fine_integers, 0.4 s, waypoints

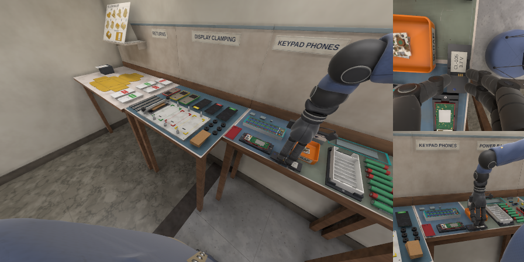R 620 -86 43, -1 1 -100, -99 13 1, 27, tips 0 -26 176, 15 24 177, -15 23 177. Camera 127 41 471, 64 41 -65, 53 -85 -1
61989,-8615,4319,20709,-23613,-243,2719,0,-2617,17572,1517,2372,17719,-1517,2331,17716

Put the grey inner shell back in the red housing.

62102,-8549,3770,20714,-23599,-236,3102,0,-2747,17638,1517,2582,17773,-1517,2618,17767
